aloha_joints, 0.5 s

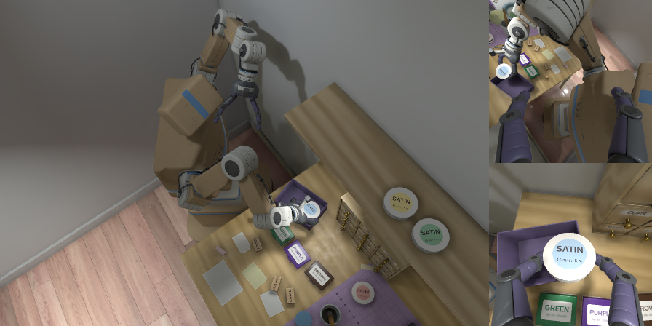R joints 143 -11 134 116 65 6 -130, 462 -292 117, 42 33 -84, 62 -79 -1, 65, tips 0 -44 146, 0 38 146. L joints 154 8 -98 73 -8 74 -114, 237 -86 464, -30 -64 -71, -94 6 34, 126, tips 0 75 146, 0 -74 147. Torso joints 324. Camera 446 -732 1518, -16 42 -89, 99 3 -16
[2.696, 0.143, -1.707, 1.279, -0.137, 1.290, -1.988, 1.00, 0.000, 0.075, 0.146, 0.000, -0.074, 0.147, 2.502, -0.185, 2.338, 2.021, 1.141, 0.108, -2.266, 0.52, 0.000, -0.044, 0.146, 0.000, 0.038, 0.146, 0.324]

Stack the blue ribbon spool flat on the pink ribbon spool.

[2.698, 0.141, -1.706, 1.274, -0.137, 1.294, -1.987, 1.00, 0.000, 0.075, 0.146, 0.000, -0.074, 0.147, 2.402, -0.104, 2.253, 1.809, 1.041, 0.044, -1.893, 0.40, 0.000, -0.041, 0.146, 0.000, 0.033, 0.146, 0.323]
